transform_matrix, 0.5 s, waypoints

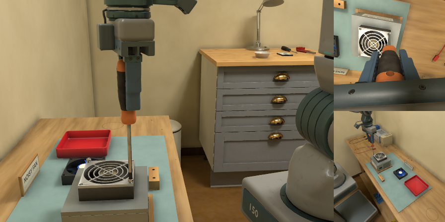R 423 -47 272, 2 0 -100, -5 100 0, 32. Camera 504 438 408, -27 -91 -30, -96 28 0
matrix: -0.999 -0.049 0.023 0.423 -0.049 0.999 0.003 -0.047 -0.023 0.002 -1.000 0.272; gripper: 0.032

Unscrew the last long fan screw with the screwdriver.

matrix: -0.394 -0.919 -0.003 0.424 -0.919 0.394 0.017 -0.052 -0.014 0.010 -1.000 0.271; gripper: 0.022
